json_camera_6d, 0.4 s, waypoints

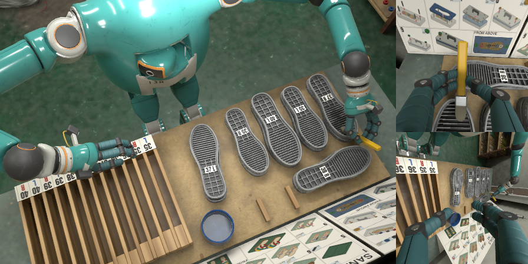R -182 61 855, 67 1 74, 63 -53 -56, 36, tips 0 -27 146, 12 26 147, -12 26 147. L 500 17 1063, 28 87 41, -93 35 -12, 10, tips 0 13 145, 12 -14 146, -12 -13 146. Base. Camera 1118, -2 -38 -93
{"right": {"position": [-0.182, 0.061, 0.855], "rotation": [-0.392, -0.846, 0.361, 0.631, -0.533, -0.563], "gripper": 0.036, "thumb": [0.000, -0.027, 0.146], "index": [0.012, 0.026, 0.147], "middle": [-0.012, 0.026, 0.147]}, "left": {"position": [0.500, 0.017, 1.063], "rotation": [0.252, 0.345, -0.904, -0.928, 0.352, -0.124], "gripper": 0.010, "thumb": [0.000, 0.013, 0.145], "index": [0.012, -0.014, 0.146], "middle": [-0.012, -0.013, 0.146]}, "base": [0.000, 0.000, 0.000]}

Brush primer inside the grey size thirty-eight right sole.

{"right": {"position": [-0.182, 0.060, 0.855], "rotation": [-0.392, -0.846, 0.362, 0.630, -0.533, -0.564], "gripper": 0.036, "thumb": [0.000, -0.027, 0.146], "index": [0.012, 0.026, 0.147], "middle": [-0.012, 0.026, 0.147]}, "left": {"position": [0.475, -0.056, 1.070], "rotation": [0.250, 0.341, -0.906, -0.927, 0.353, -0.123], "gripper": 0.000, "thumb": [0.000, -0.008, 0.135], "index": [0.012, 0.004, 0.138], "middle": [-0.012, 0.005, 0.137]}, "base": [0.000, 0.000, 0.000]}
